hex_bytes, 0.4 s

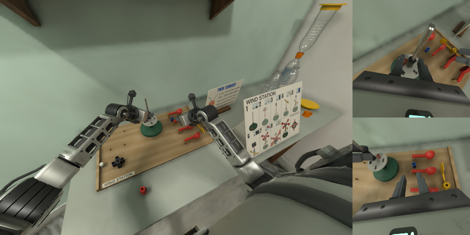R 23 426 458, -45 64 62, 81 0 59, 28. L -150 415 473, 32 64 69, 91 0 -42, 35. Base. Head -26 43. Camera 546, 0 68 73, 100 0 0

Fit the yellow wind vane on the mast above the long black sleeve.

70AA9C7C88086E280EBF979C7EA5A17C280783AAEE800800800800800
